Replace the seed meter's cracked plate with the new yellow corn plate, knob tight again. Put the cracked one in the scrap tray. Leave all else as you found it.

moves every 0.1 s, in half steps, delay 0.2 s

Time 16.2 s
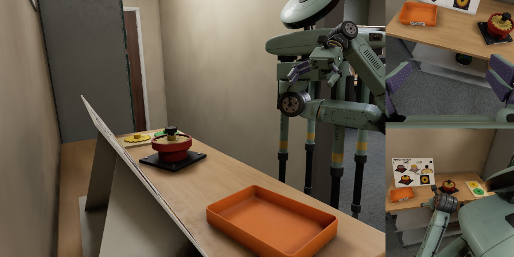C513 R594517466436563456438491578120e679556482

hold
R486502502502500499500e503486503
R462506504505500496500e508464503
R434510505508500492500e499436492
R414514507511500491497e479424472
R401516509511502491500
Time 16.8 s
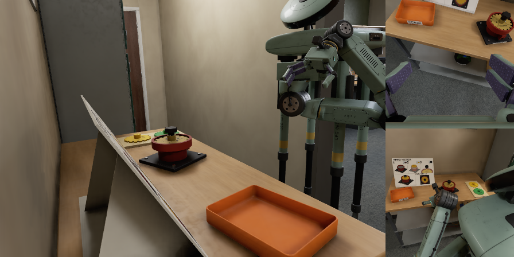C513 R588518466438565457437491577120e680552482

R397514508510502489500
R395516509510500489500e431420447
R393516510510500489496e424420452
R397516510511500491500e421428459
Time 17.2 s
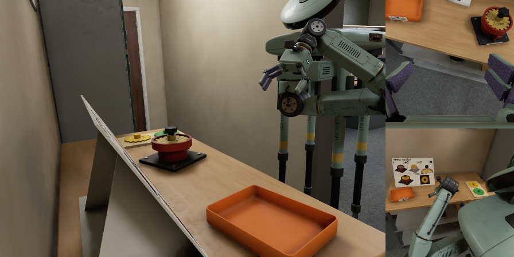C513 R568522468444574463437490577117e672536474

R397514508511500491497e413434462
R397514508509500491500e407440467
R393516510509502490500e398444471
R395516509509502490500e395452476
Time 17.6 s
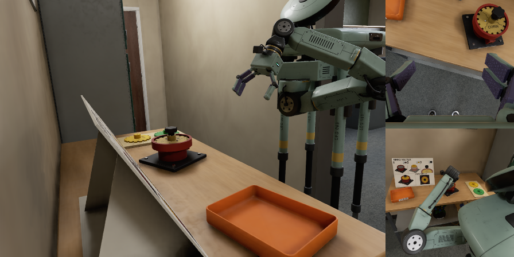C513 R546525470450581469435489576112e654519465

R395514509509500490495e387464478
R395514509509500490500e382478480
R395514509509500491495e373500480
R393516510509500490500e368510484
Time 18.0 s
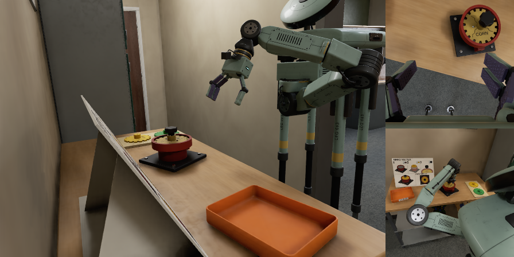C513 R524528472458587475435490575107e632509459

R395516509509500490492
R404514510507500490500
R414512509506500493475
R433510508504500494500
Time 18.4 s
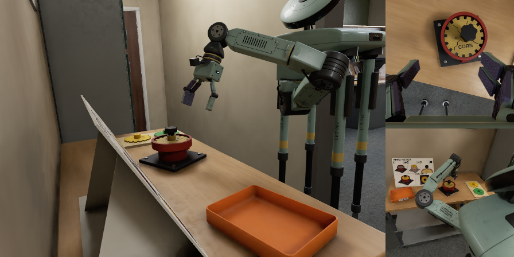C513 R501532474466592481434490574098e605508457

R452508506503500497500
R473504503502500499500
R487500501
hold
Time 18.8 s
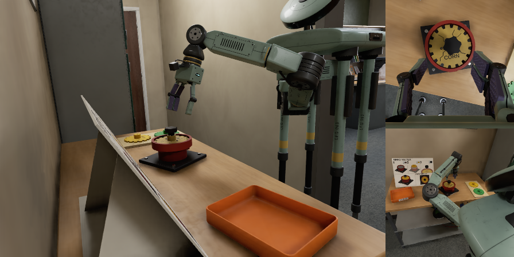C513 R489534475470594484433491574076e588508460

R500500500
R500500500500500500497
R497504497502502495500e493494505
R491508495503508488492
R485514491505514482500
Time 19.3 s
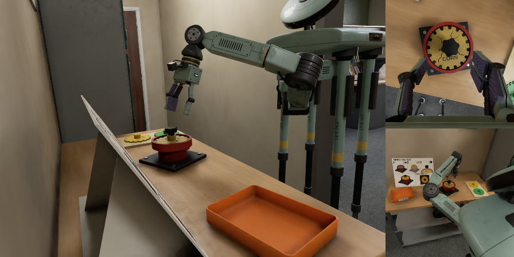C513 R488534475470594484433491574076e587508460

R478520490507520477493
R476524486509522472500
R475526487511522471492
R480532489509520476500
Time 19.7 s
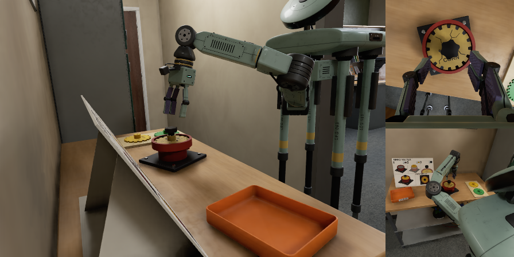C513 R485537473481598490439496579064e579509463

R486542493507514482494
R491544495504508489500e478518505
R495538498e497514497
R499526498e504510494
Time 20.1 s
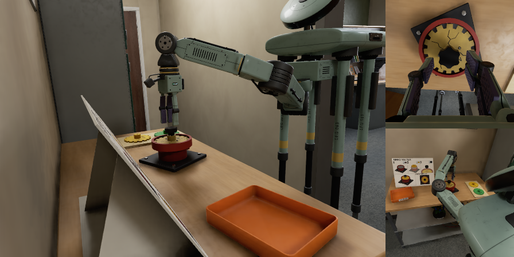C513 R481544471499600500451500587053e566513467

hold
hold
R500500500500500500460
R500500500500500500460
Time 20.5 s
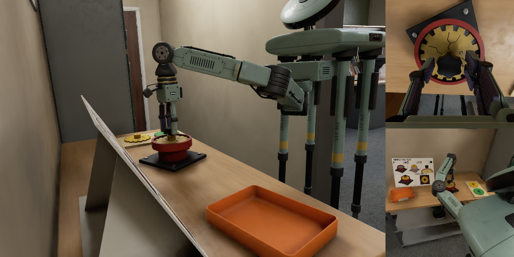C513 R480550471500600500452500588053e566515467

R500500500500500500460
R500500500500500500460
R501500502500500500460
hold
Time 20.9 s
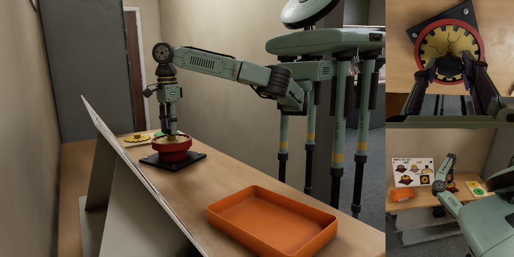C513 R480550471500600500452500588040e566515467

hold
hold
hold
hold
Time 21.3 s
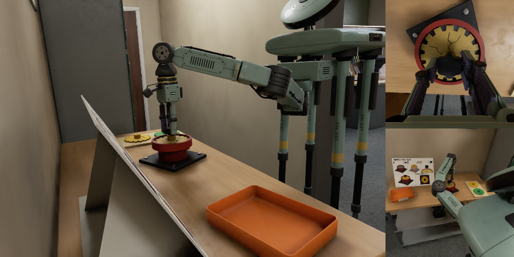C513 R480550471500600500452500588039e566515467

R501500502500454500500
R501500502500406500500e503490501
R501500502500386500500
R501500502500386500500e506484504
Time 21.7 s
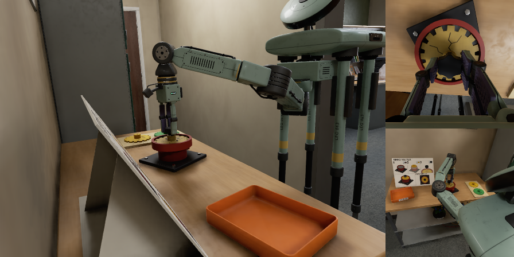C513 R480550471500600500442500581039e566515467

R499500503500384500500
R499500503500384500500e504484505
R499500503500384500500
R499500503500384500500e505482507
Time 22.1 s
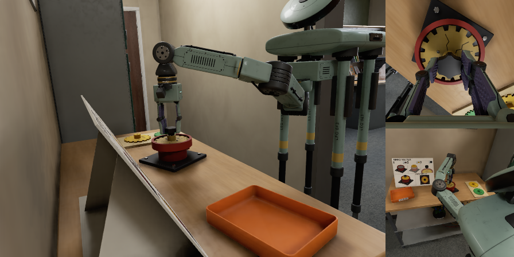C513 R480549470500600500401500510039e567512467

R497500503500384500500
R497500503500384500500e503480507
R496500502500382500500
R496500502500382500500e502480510
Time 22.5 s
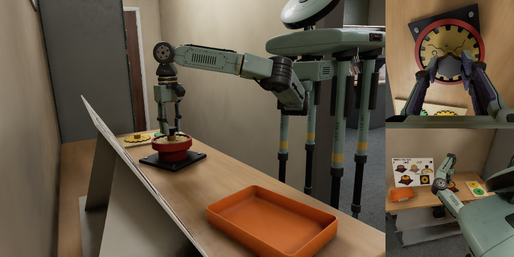C513 R481549470500600500426500432039e568509468

R496500502500384500500e497498503
R496500502500384500500
R496500500500386500500
R496500500500382500500e496502502
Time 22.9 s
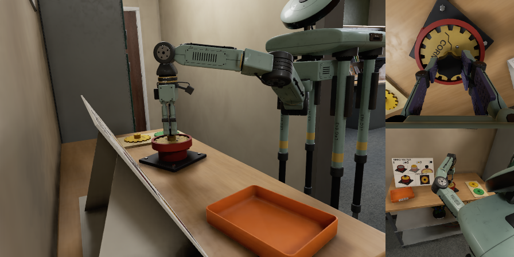C513 R481549471500600500504500400039e569506469

R497500499500382500500
R497500499500384500500
R497500499500382500500e498500501
R498500496500384500500
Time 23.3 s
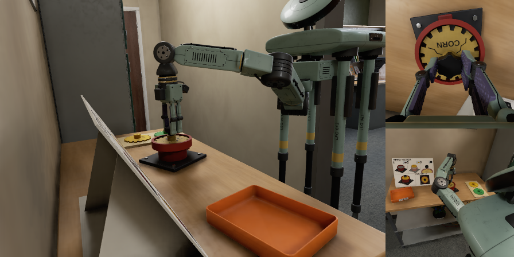C513 R481549471500600500577500436039e569506469

R498500496500380500500
R499502498500382500500e499502498
R501502497500382500500
R501502497500392500500
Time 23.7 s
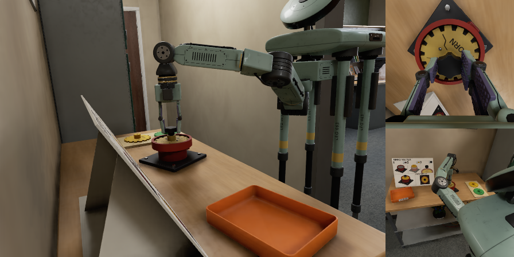C513 R480549471500600500599500515039e569505470

R501502497500430500500
R501502497500472500500
hold
hold
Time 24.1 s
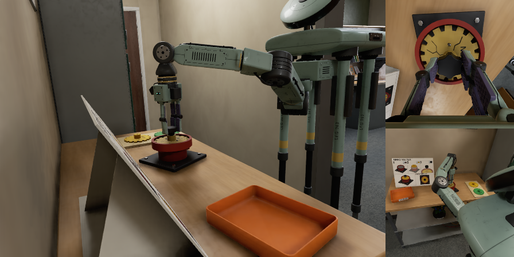C513 R480549471500600500564500577039e569505470

R503502497500500500514
hold
hold
R500500500
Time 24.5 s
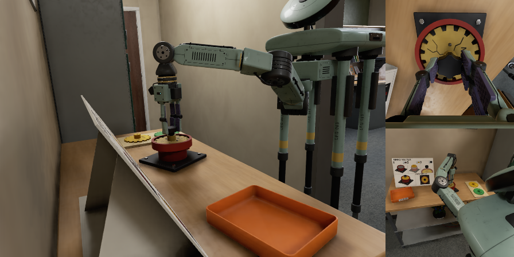C513 R480549471500600500562500578040e569505470

hold
hold
R500500500500508500500
R500500500500548500500e497504499
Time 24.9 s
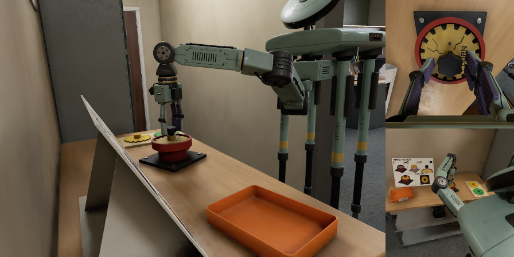C513 R480550471500600500562500578054e569505469

R500500500500592500500
R500500500500614500500e495516493
R500500500500620500500
R500500500500620500500e496516495
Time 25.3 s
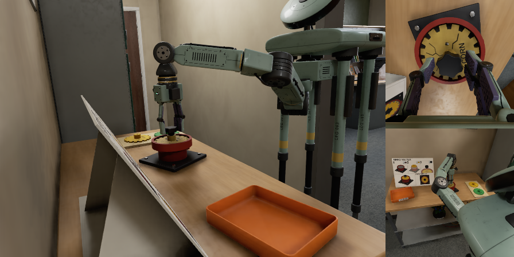C513 R480549471500600500585500553053e569506469

R500502500500620500500
R500500500500620500500e494516496
R501500502500620500500
R500500500500616500500e497512497
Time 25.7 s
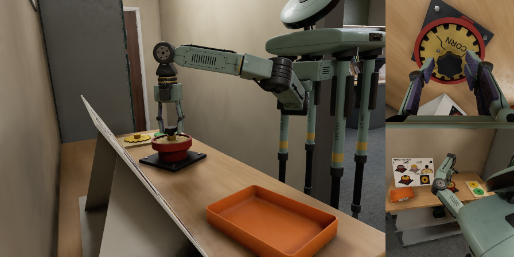C513 R480550471500600500595500470053e568510468

R500500500500620500500
R500500500498618501500e492512497
R498500501500618500500
R500500500500620500500e493510499
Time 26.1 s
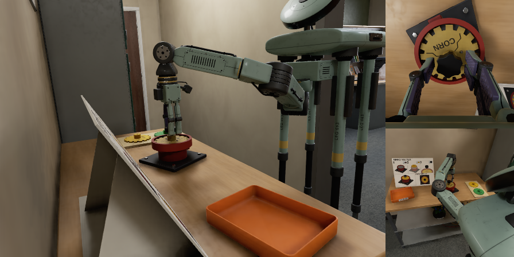C513 R480549471500600500537500407053e567514467

R500502500500620500500
R502500499498620501500e501506497
R500500500500620500500
R500500500500616500500e497504499
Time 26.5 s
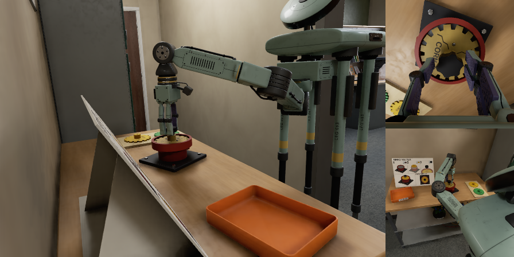C513 R480549471500600500453500412053e566516466

R500502500500616500500e505486502
R500500500500616500500
R500498500500620500500e498502501
R500500500500618500500
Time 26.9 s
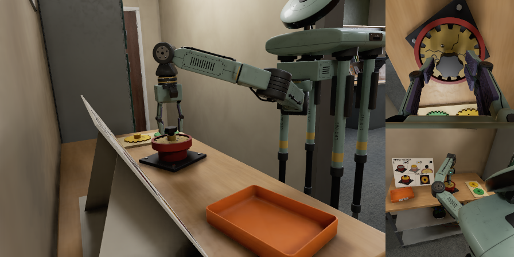C513 R480550471500600500402500479053e566516466

R500500500500618500500e497510499
R500500500500618500500e505490502
R500500500500612500460e508482503
R500498500500572500460
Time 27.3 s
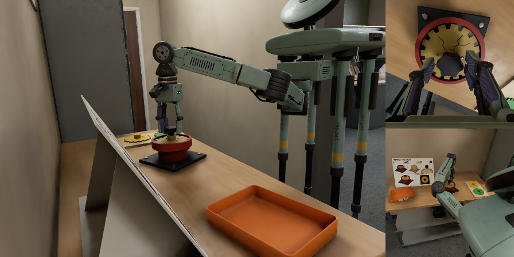C513 R480549471500600500421500561053e565518466

R500500500501524502460
R500500500501504502460
R500500500500500500460
hold
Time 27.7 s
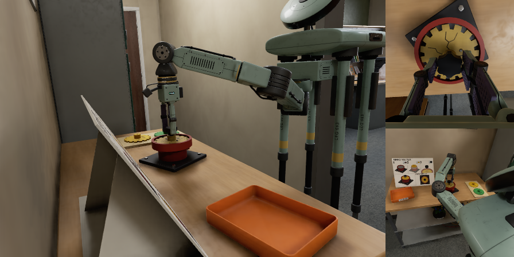C513 R480549471500600500464500593041e566516466

hold
hold
R500500500500490500500
R500500500500450500500
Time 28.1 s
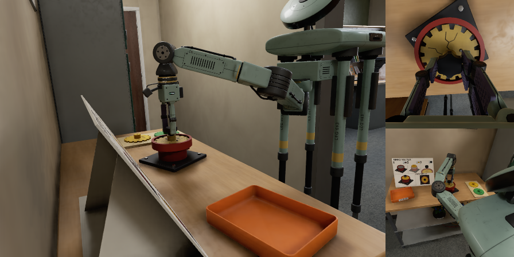C513 R480549471500600500464500593039e566516466

R500500500500408500500e503490501
R500500500500386500500
R500500500500380500500e503488503
R500500500500382500500e504484505
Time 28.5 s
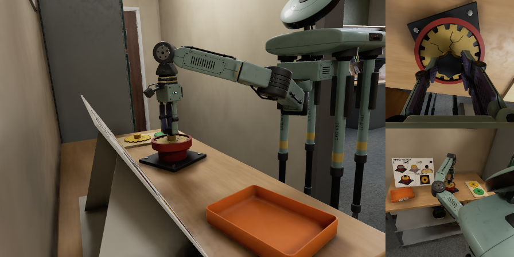C513 R480549471500600500434500575039e567515466

R500500500500380500500
R500500500500382500500e504482505
R500500500500388500500
R500500500500430500500
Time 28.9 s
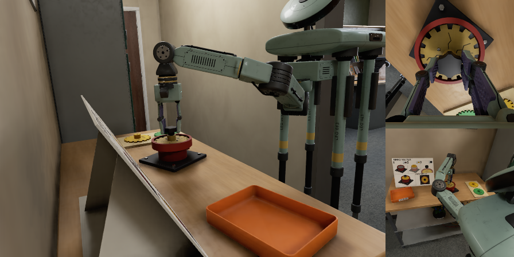C513 R480549471500600500400500497039e567513467

R500500500500472500500
hold
hold
R502500499500452500500e502488504
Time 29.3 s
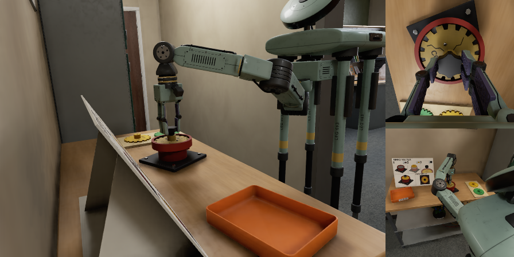C513 R480549471500600500416500446039e568511467

R502500499500402500500
R500500500502384499500e506478508
R500500500502380499500
R500500500500380500500
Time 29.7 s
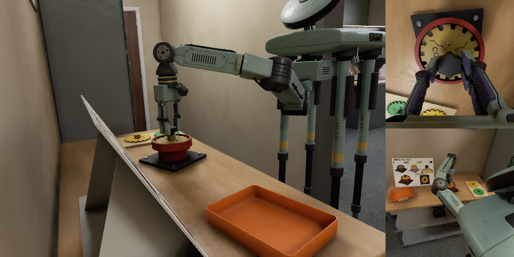C513 R480549471500600500438500421039e568509468

R500500500500382500500
R502500499500382500500
R500500500500378500500
R500500500500378500500e498508496
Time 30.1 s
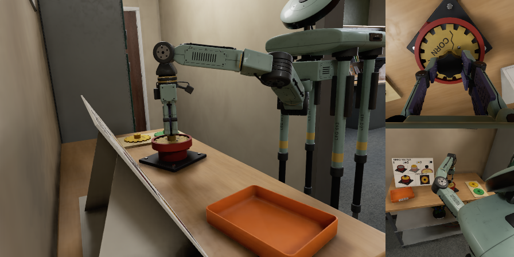C513 R480549471500600500521500402039e569506469

R500500500500380500500
R500500500500382500500
R500500500500380500500e502502499
R500500500500378500500
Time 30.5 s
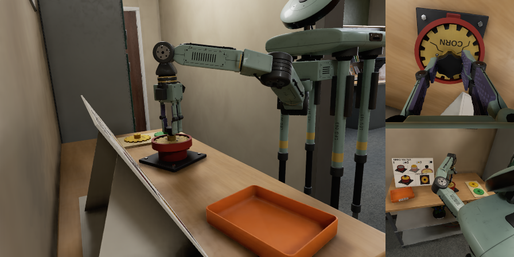C513 R480549471500600500589500454039e569506469

R500500500500380500500
R500500500500380500500e502502499
R500500500500388500500
R500500500500430500500
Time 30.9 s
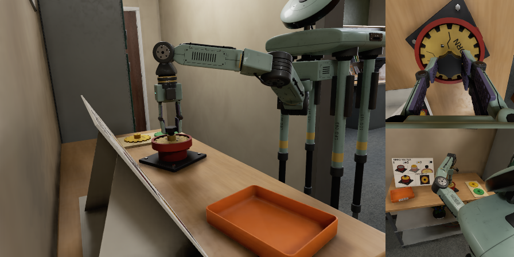C513 R480549471500600500592500539039e569505470

R500500500500474500500
hold
hold
R500500500500500500514
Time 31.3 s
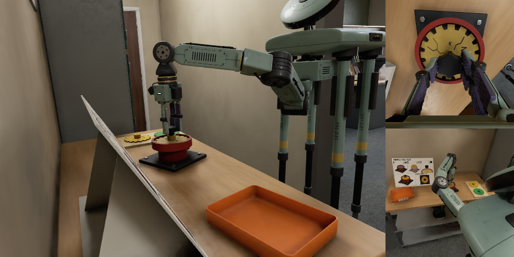C513 R480549471500600500559500581039e569505470

hold
hold
hold
R500500500500508500500
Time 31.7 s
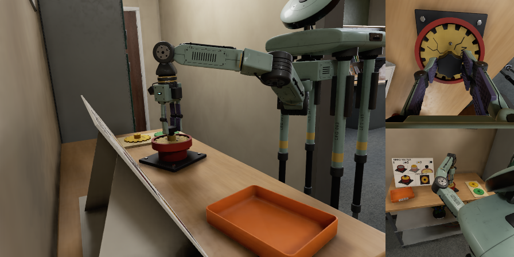C513 R480549471500600500559500581046e569505470

R500500500500548500500
R500500500500592500500e498514495
R500502500500614500500
R500500500500620500500e498516495
